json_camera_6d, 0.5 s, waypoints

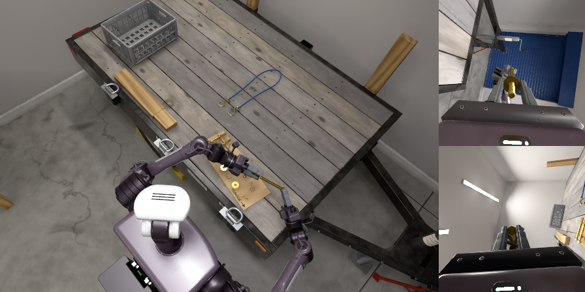R 278 195 1284, -30 -95 -1, -7 1 100, 18. L 167 127 1279, 88 47 4, 25 -39 -89, 36. Base. Camera 2246, 4 -48 -88
{"right": {"position": [0.278, 0.195, 1.284], "rotation": [0.952, -0.297, 0.070, -0.070, 0.010, 0.998], "gripper": 0.018}, "left": {"position": [0.167, 0.127, 1.279], "rotation": [0.395, -0.794, 0.462, 0.250, -0.391, -0.886], "gripper": 0.036}, "base": [0.000, 0.000, 0.000]}

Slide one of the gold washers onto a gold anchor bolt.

{"right": {"position": [0.279, 0.196, 1.284], "rotation": [0.952, -0.296, 0.071, -0.072, 0.006, 0.997], "gripper": 0.000}, "left": {"position": [0.188, 0.139, 1.280], "rotation": [0.392, -0.796, 0.462, 0.252, -0.390, -0.886], "gripper": 0.033}, "base": [0.000, 0.000, 0.000]}
